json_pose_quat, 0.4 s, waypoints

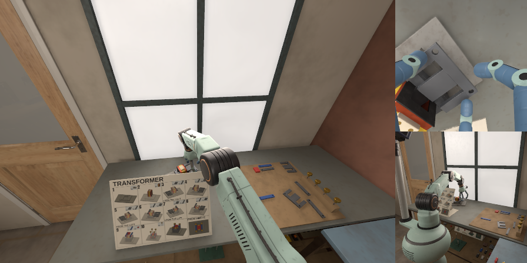R 680 139 78, 6 -18 -98, -66 -74 9, 71, tips 0 -55 147, 23 13 143, -38 32 146. Base. Camera 57 198 734, 84 -11 -54, -13 -99 0
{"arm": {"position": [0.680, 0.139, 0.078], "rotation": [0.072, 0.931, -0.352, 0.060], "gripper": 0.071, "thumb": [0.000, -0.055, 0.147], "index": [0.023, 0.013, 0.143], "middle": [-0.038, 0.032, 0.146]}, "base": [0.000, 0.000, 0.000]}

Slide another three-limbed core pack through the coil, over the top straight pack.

{"arm": {"position": [0.675, 0.145, 0.076], "rotation": [0.069, 0.931, -0.354, 0.059], "gripper": 0.057, "thumb": [0.000, -0.041, 0.146], "middle": [-0.024, 0.014, 0.144]}}
